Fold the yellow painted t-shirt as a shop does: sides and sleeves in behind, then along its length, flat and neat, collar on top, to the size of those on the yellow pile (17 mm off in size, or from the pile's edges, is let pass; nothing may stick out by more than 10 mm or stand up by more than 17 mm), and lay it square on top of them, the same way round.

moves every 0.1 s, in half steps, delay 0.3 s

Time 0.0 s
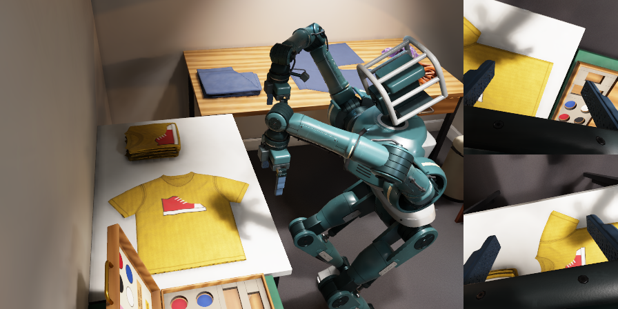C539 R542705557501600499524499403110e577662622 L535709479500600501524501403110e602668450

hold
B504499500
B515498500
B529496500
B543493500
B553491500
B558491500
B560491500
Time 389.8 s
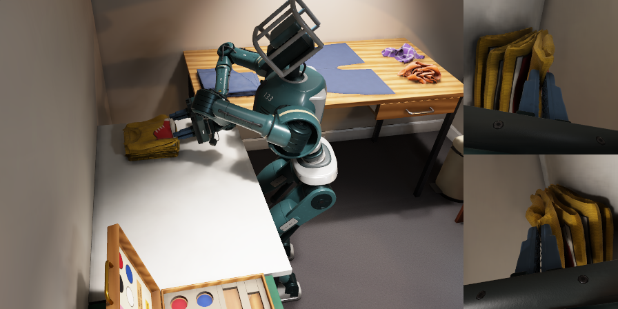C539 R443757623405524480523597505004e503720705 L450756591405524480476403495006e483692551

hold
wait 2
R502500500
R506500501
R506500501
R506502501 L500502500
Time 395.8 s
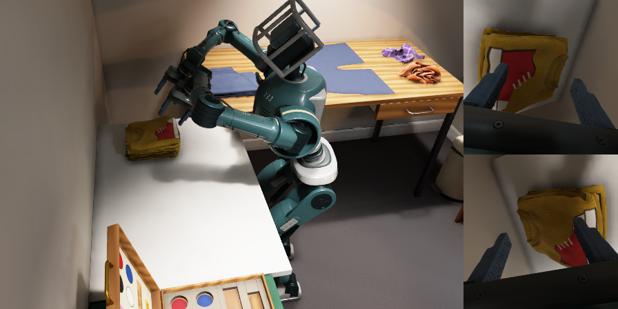C539 R437734624447584489583554518081e497690697 L445732587447584489418446483081e485680519

R478482498504500477500 L479480492505500477500
R476484499504500477505 L479482492504500477505
R476484499506500479500 L479484492504498479500
R478486498506500479504 L479486492504498479504
R482486498504500481500 L481484492504500481500
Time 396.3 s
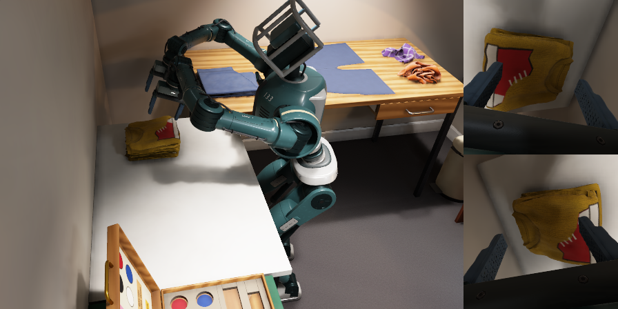C539 R431728624468594493592533520095e491686688 L439726585468594494408467481096e485682520

R482488498504500481504 L481486494504500481504
R480488498504500483500 L481486494504500483500
R480490498504502485503e485486453 L483488494502500484503
R484490498504502485500 L485490494502500486500
R486490500503500488503 L487492495503500488500
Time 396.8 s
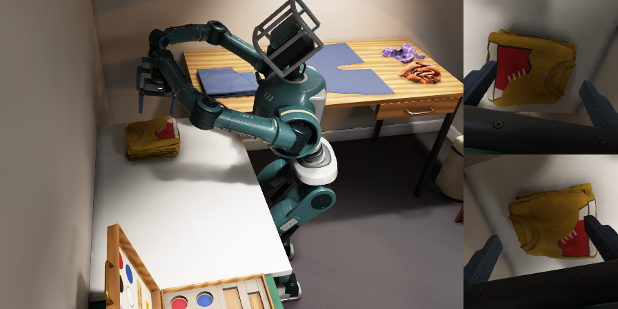C539 R426724623486599497597514521104e485684676 L434722583486599498403486479105e483684525

R488494499503500488500 L487492495503500490500
R490496499503500490500 L490494497501500490500
R494498499 L494496497
hold
hold
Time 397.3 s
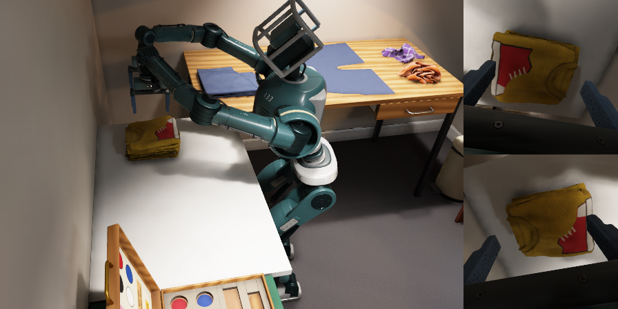C539 R422722623499600500598501521110e482683665 L430720581498600500402499480108e483685532

hold
R496508498498500500490 L498510502500498500492
R496518496498500500477 L496520502502498500479
R495526494 L494528503
R495530492500500500475 L492528503500500502464
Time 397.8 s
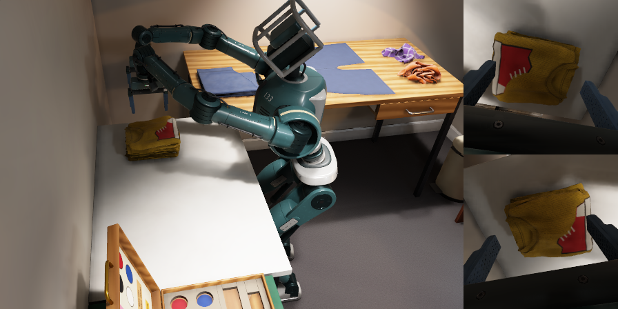C539 R421722622500600500598500521110e481683664 L430719581500600500402500479108e483685533

R495534492 L492532505e498510500
R493538491500500502477 L492536505500500500460e496510502
R493540491 L492538505500500500460
R493540491500500500477 L491542505500500500460
R493542491 L491544507500500500461
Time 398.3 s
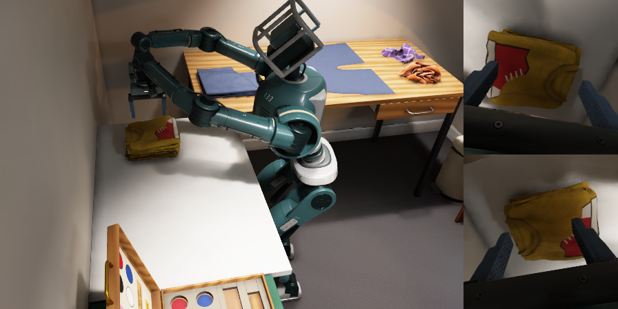C539 R420729621500600499598500521068e480687664 L428727582499600500402499479093e482688532

R491542489500500500476 L489542507500500500460
R491542489 L489542505500500500463
R491542489500500502479 L487542506500500502460
R491542489 L486542504500500502468
R491540489498500502493e495514492 L486540504500500502473
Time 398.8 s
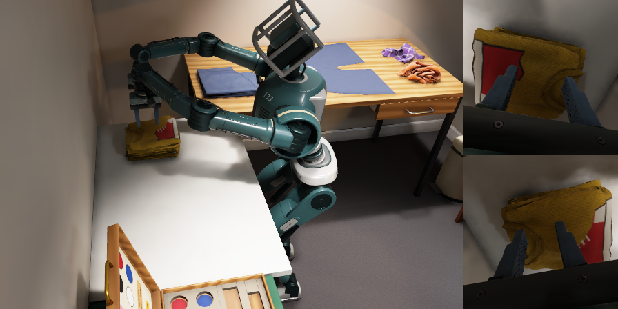C539 R418741618500600500598500521028e478693662 L425738584500600500402500479048e480694534

R491540491 L488540503
R491536493 L491536505498500502490
R491534495500500502500 L492534503
R493530495 L492530501500502502500
R493526495500500502500 L494528501500502504500
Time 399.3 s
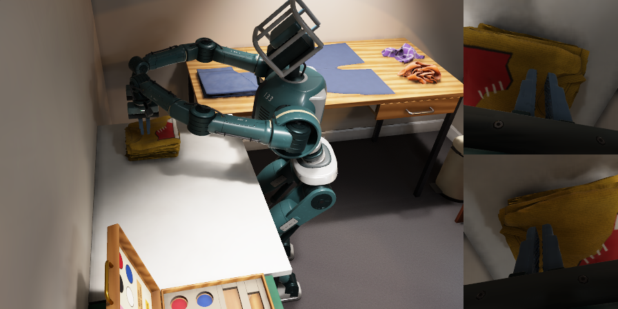C539 R415752615499600499598502521006e477697660 L422749585499600500402499479004e480700537

R496522496498500502503 L494522501
R498514500500500502503 L496512498
hold
hold
hold
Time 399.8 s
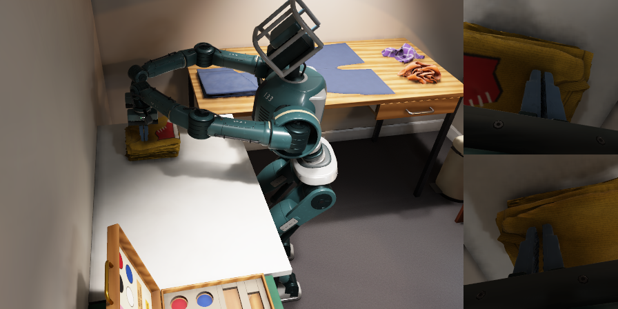C539 R414759614497600499598503521009e476701660 L420757585496600500402496479003e479704537

hold
R500500500500500500503
R500500498500500500503
R500500500500500500495
R500500500
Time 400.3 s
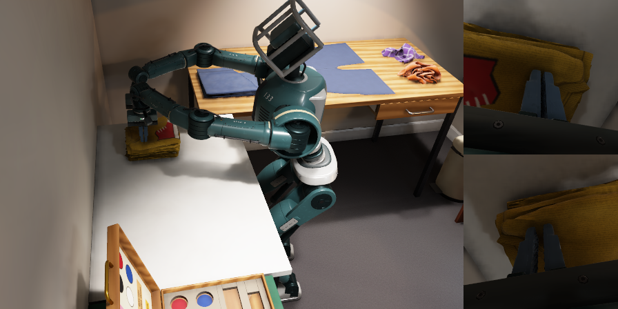C539 R414759614496600499598504521012e476701659 L420757585496600500402496479003e479704537

R500502500 L500502500
R498510498 L498510500
R496520498 L496520500
R494522501 L494522499498500500500
R492518501498500502500 L492516497
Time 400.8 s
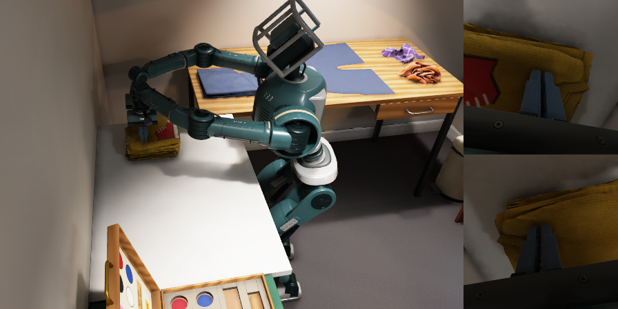C539 R413760614496600499598504521004e476701659 L420758585496600500402496479003e479704537

R488512499498502502497 L489510495498500502500
R486508500500502502500 L487508493
R486504500500500504505 L485506492500502504500
R484504502498500504500 L483504492500502504500
R484502502498502504500 L485502492499502506500
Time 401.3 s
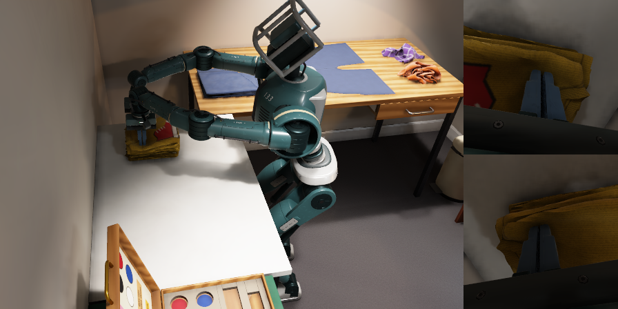C539 R411764614495600499598505520000e475704657 L417761584495600498402495479003e480706540

R484502500498502504500 L485502492
R484500500499502506500 L485500490498502504500
R486502502 L485502494500502504500
R488502501500502504500 L487502495501502506500
R488500501501502506500 L487500493499500506500
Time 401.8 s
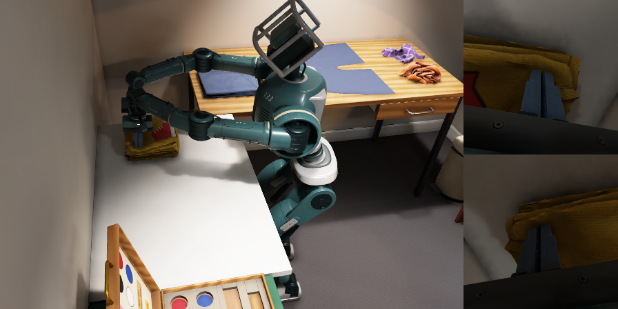C539 R407764614491600498598509519003e475705656 L413762581491600498402491481003e480707540

R490500501499500506500 L489500493498500504500e502490500
R492500501498500504500 L492500497498502504500e502492498
R496500500e502496502
Re502492500
L500500498
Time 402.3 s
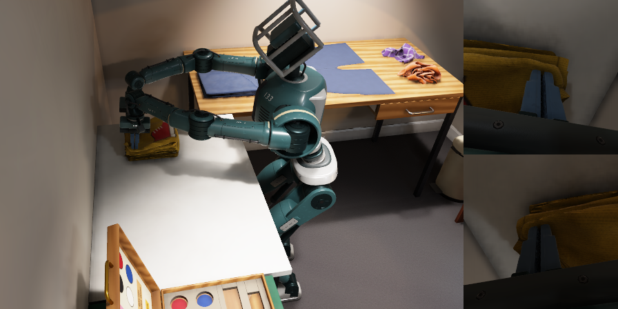C539 R404765615487599497597514518003e475705655 L410762580486599497403486482003e480706540

hold
hold
hold
hold
R498492498500500504500 L498490500500500502500
R496482498 L496480498500500504500
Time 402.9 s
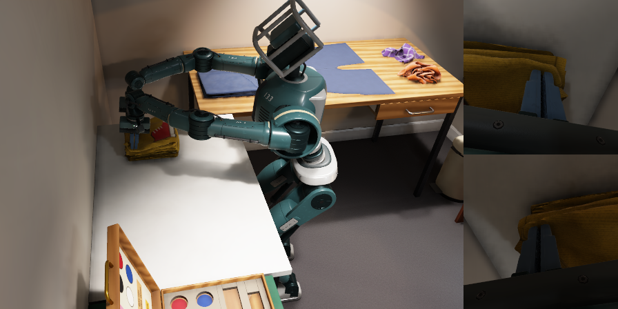C539 R404764615487599497597514518003e475704655 L410762580486599497403486482003e480706539

R492474501499500506500 L493474495499500506500
R488472503 L491474489499500506500
R479476508499500506500 L486478483499500506500
R469484512499500508500 L477484476499500508500
R461496512499500510500 L471496471499500510500
R459508511499500508500 L468506469497500512500
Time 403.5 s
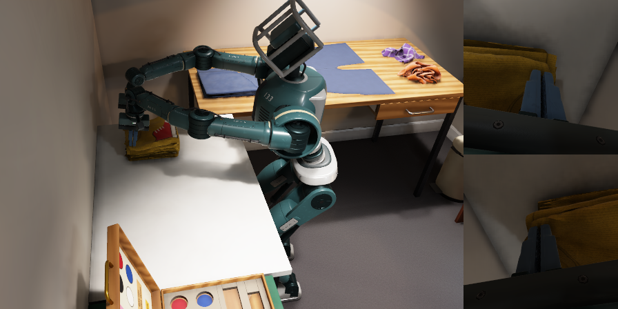C539 R402759615483598497597518518003e475702656 L409757578482598497403482483003e479703537

R463518508499500508500 L471518473497500512500
R473526507 L478526480499500510500
R480532504 L485530488
R488534501500500502500 L491534495
R496532500 L496532498
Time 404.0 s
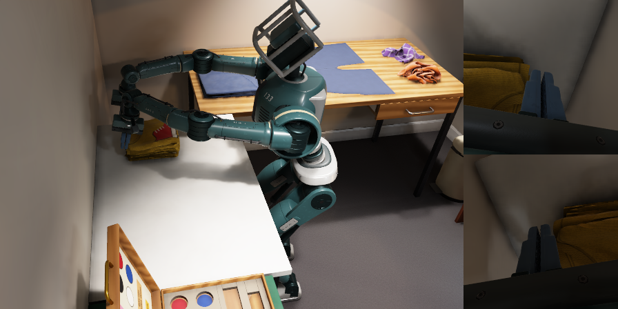C539 R392760618475597496595525517003e475705649 L401758571473596495406472483003e479705533

R498526502 L500528500
R500516500 L500516500
hold
hold
hold
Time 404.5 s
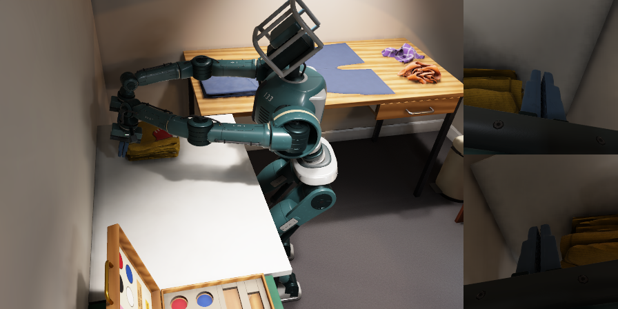C539 R390768618474597495595526517003e475710647 L400766570471596495406471483003e479709534

R504498500500502498500 L506500503
R510498499500502496500 L511500507500500496500
R514498496501500494500 L513498509499500494500
R516500496501500492500 L513498513499500494500
R516500496501500492500 L511498511501500494500
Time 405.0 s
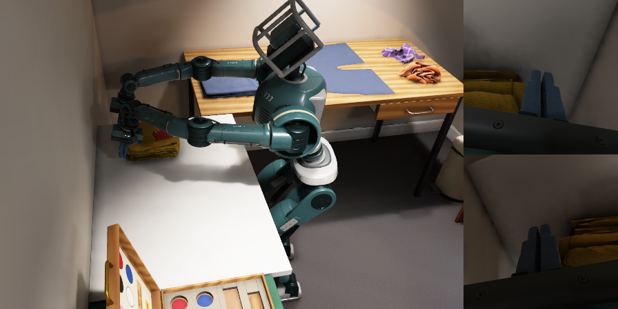C539 R391768618475597496595525517003e475709647 L401766570472596495406472483003e479709534

R516500498501500494500 L511496511501500492500
R514498496501500494500 L511496511501500492500
R512498499 L511496511501500494500
R512498497500500496500 L513498509501500494500
R510498499502500496500 L511498509
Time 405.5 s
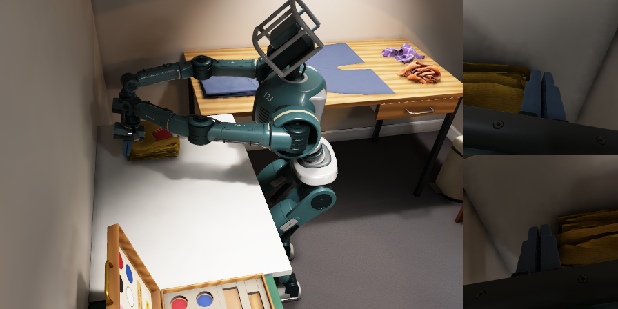C539 R395768617482598497597519517003e475709647 L404765574479598496404478483003e479708537

R506498497502500496500 L507498507
R504500498500500498500 L502498502500500498500
R502500500
hold
hold
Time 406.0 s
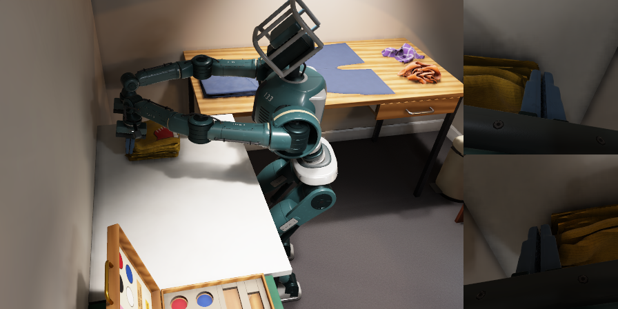C539 R397767616485599498597516517003e475709648 L406765575482598496403481483003e479708538

hold
R498500500 L500502500
R494498501498498504500 L494502497500498502500
R488498499499494508500 L487502493500496504500
R484496502499496510500 L483500492501498506500
R482496500499500510500 L483498492499500508500
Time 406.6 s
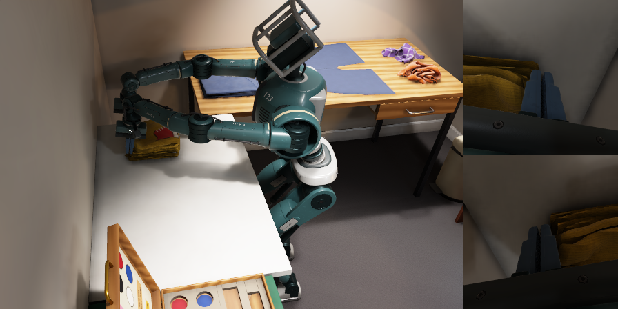C539 R397767617484599497597516517003e475709648 L406765575482598496403482483003e479708538

R482490500497502510500 L481492490499500510500
R482484500497502510500e500488504 L481484490499502510500e499484494
R484478502497502508500e503480506 L483478492497502508500
R490472499499500508506e501484510 L489472495497500508506
R494468499e503484508 L494468499499500506500
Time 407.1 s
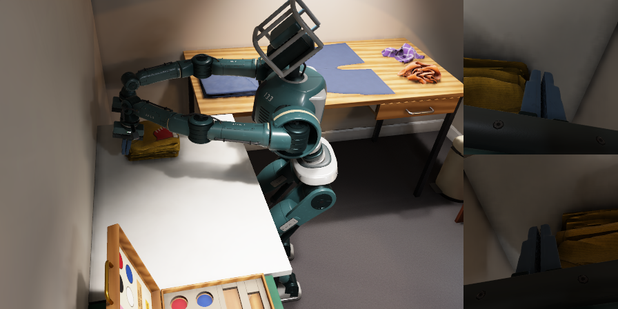C539 R393766617475597495595525518003e475707650 L401764573475597496405475481003e479707537

R498466500500500504513 L498466498500500504510
R500462500 L500462500
R502462502500500502513 L502462500500500500512
R504458502500498500500 L504458502
R508456501500498498517 L508456503500498498517
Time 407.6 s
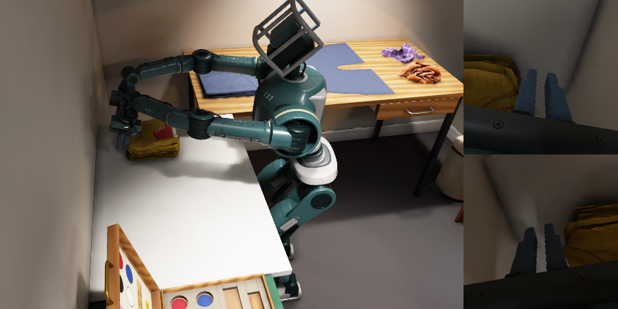C539 R391758617470595495594530518018e475703652 L399756572470595495406469482018e479702536

R514456502500500496500 L517454504500498496500
R523454504501500494521 L523456507501500494522
R529456505501500492500 L527456509503500492500
R533454504501500490521 L533454508503498490521
R537458506503498488500 L535458510501498490500
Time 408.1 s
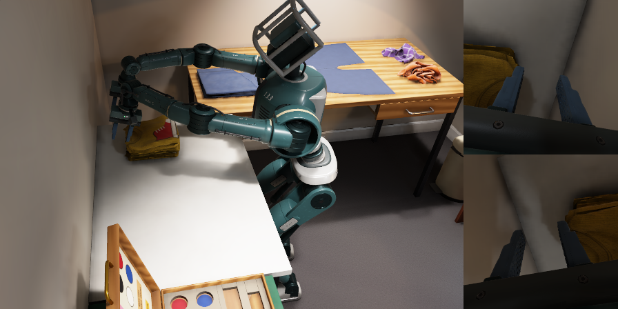C539 R393746617471596494594529518048e476697654 L402744573472596494406471482048e480696535

R537458508503498488516e509470509 L535460510501500490515
R535464506503500490500 L535464510503500490500
R533468506503500490510 L535466510503500488510
R535470506501498490500 L533468510501498490500
R533472508501500490506 L532472513501498490507
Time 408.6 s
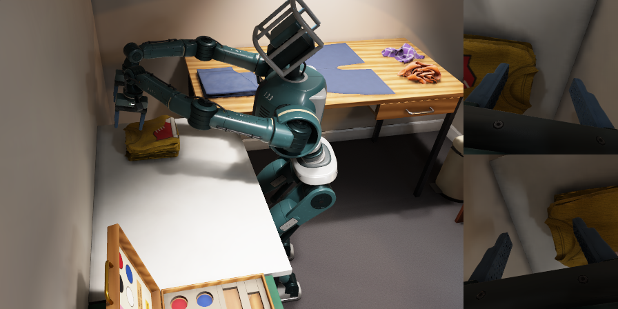C539 R402735619481598496596520519084e478690658 L411733575480598496404480481084e481690533

R533474506503500490500 L531476511503500490500
R533478504503500490506 L533478508503500490505
R533480506501500490500 L533478506501500490500
R531482509501500490503 L531480509501500492504
R529484507501500492500 L529484511501500492500e506486497
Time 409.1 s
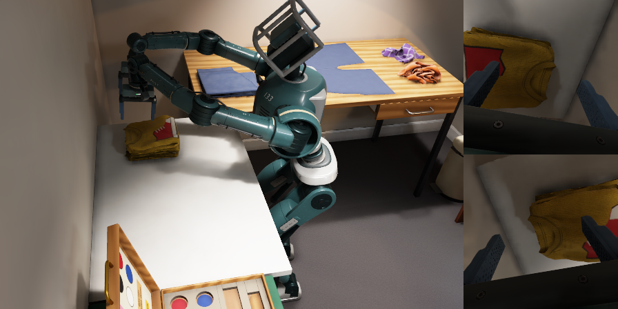C539 R411727620490599498597511520102e479686661 L420725578490599498403489480103e482687533

R527486505503498492503 L527486507503498492500
R525488505503498492500 L525488507501498492500
R521490504501500494500 L521492506501500494500
R512494503 L513496505
L504498500500500498500
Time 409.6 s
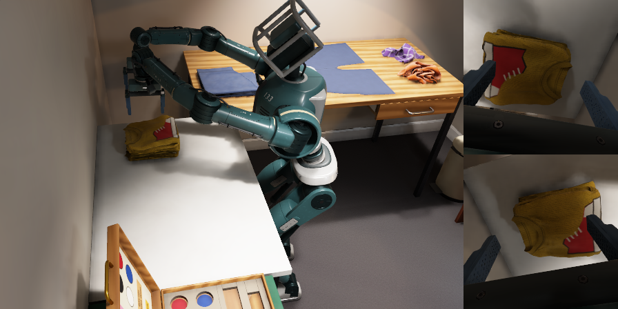C539 R419722622498600500598502521110e481684664 L428720580497600500402497479108e483684532

hold
R500502500
Re502494500
hold
hold
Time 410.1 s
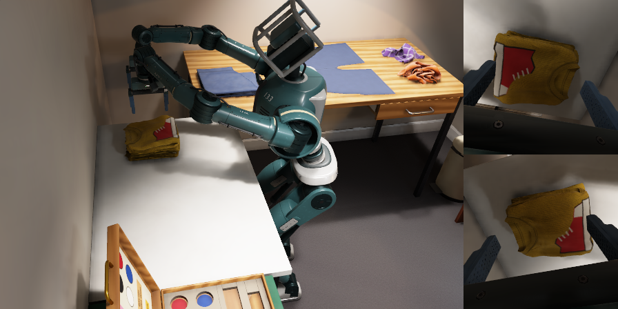C539 R421721623500600500598500521110e481684665 L430719581500600500402500479108e483684532

R508496503 L508496497500500502500
R519494506498502502500 L517494494500502504500
R527492509499502506500 L525492491501502506500
R530492513499502506500 L531492488499502506500
R534492514499502506500 L535492486499502506500
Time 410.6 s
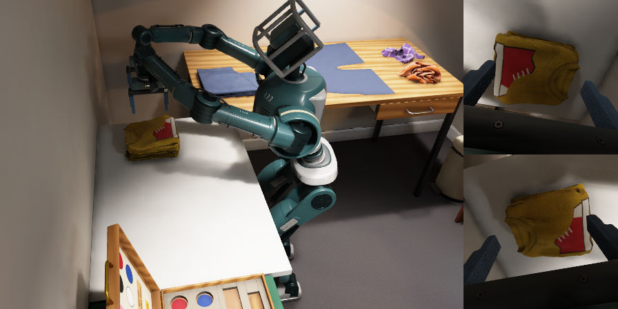C539 R422721623500600500598500520110e482682667 L431719581499600500402499480108e483683529

R538490514497502508500 L538492484499502506500
R542490513497502508500 L542492481499504508500e513486452
R546492515499504508500 L544492481499504508500e517484452
R548494517499504508500e531492547 L546492479499504508500
R548494517497504508500 L548494479499502508500
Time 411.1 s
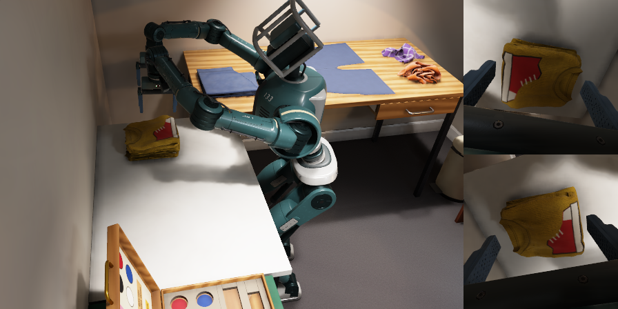C539 R431719626492600498598508518110e488682680 L440717577492600499402492482108e486681517

R548494517497504508500 L548494477499502508500
R548494517499504508500 L548494477499504506500
R548496515499502506500 L546494477499504506500
R548498515499502506500 L544496477499504506500
R546498513499502506500 L541496475499504506500
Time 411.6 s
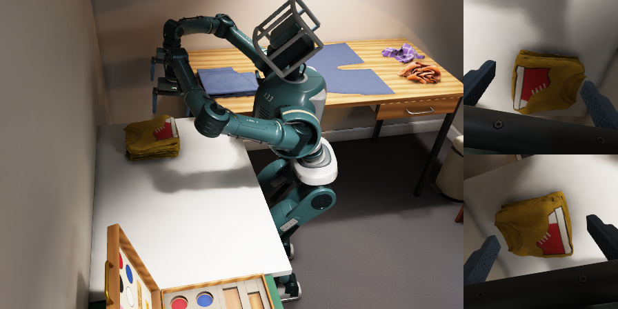C539 R444717631483599497598517514110e497681693 L453715571483599498403483485108e491679504

R542496511499504506500e529496527 L540496477499502506500
R540498512500504504500 L538498478499502506500
R535500510500502504500 L532500480498502504500
R529500509 L526500485498502502500
R523500507500502502500 L521500488500502502500
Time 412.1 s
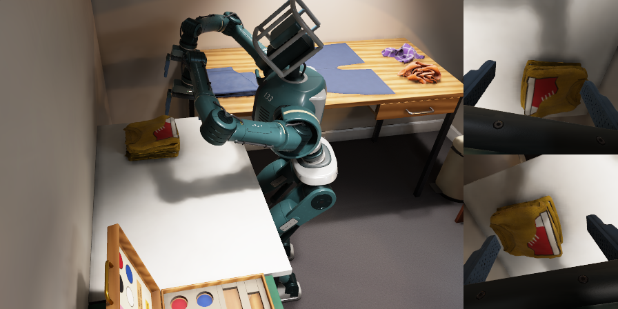C539 R456716634477597497597523511110e504681701 L464714565477597498403477488108e496678495

R514500502500502502500 L513500492
hold
hold
hold
hold
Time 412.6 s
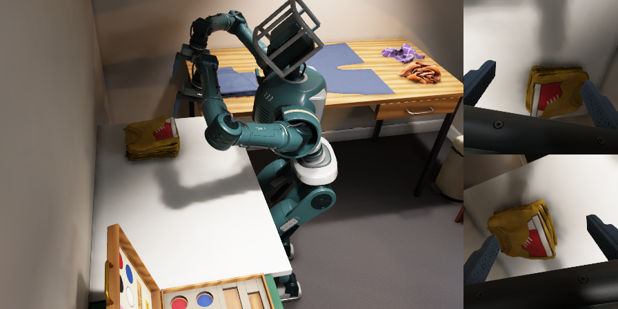C539 R462716636474597497596526510110e507682703 L470714562474597498404474490108e498678491

hold
hold
hold
hold
hold
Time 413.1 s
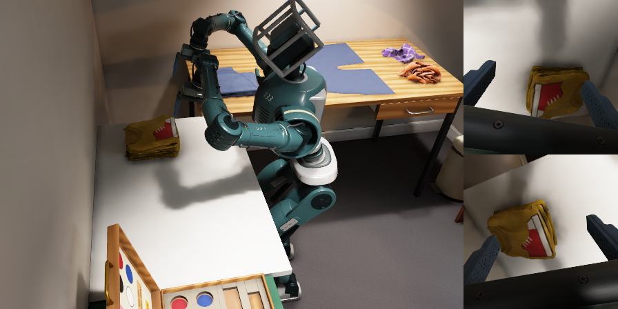C539 R462716636474597497596526510110e507682703 L470714562474597498404474489108e498678491

hold
hold
hold
hold
hold
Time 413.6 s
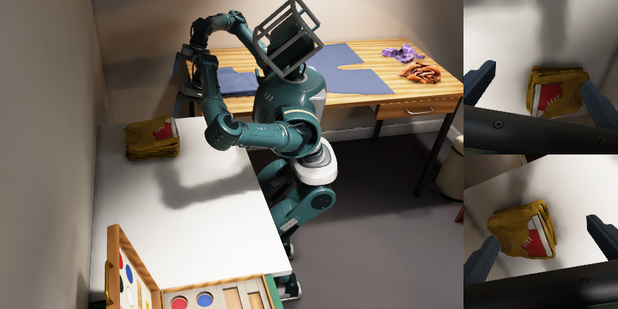C539 R462716636474597497596526510110e507682703 L470714562475597498404474489108e498678491

done
